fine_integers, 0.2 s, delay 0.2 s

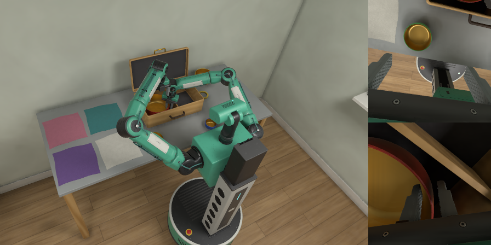R 593 57 876, 2 3 -100, -70 -71 -3, 24. L 447 227 1175, 0 0 -100, 0 -100 0, 110. Base. Camera -589 790 2293, 53 -40 -75, -50 -86 11
59300,5719,87630,-28715,11842,-66,2397,44744,22712,117457,31399,17,-38,11000,0,0,0

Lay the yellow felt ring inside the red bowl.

59232,5726,89461,-28713,11843,-66,2397,44738,22709,117464,31409,17,-22,11000,0,0,0
